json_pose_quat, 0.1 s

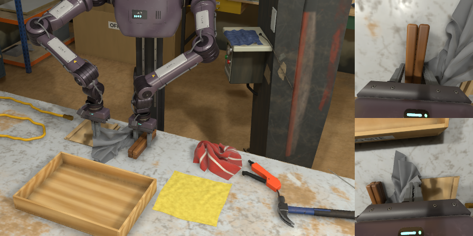R 426 -202 93, 0 0 -100, -38 -92 0, 3. L 384 -14 22, 0 0 -100, -40 -92 0, 50. Base. Camera 1946 68 1114, -85 3 -53, 2 100 3
{"right": {"position": [0.426, -0.202, 0.093], "rotation": [0.000, -0.981, 0.195, 0.000], "gripper": 0.003}, "left": {"position": [0.384, -0.014, 0.022], "rotation": [0.000, 0.979, -0.205, -0.001], "gripper": 0.050}, "base": [0.000, 0.000, 0.000]}

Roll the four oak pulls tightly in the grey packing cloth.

{"right": {"gripper": 0.004}, "left": {"position": [0.388, -0.016, 0.023]}}
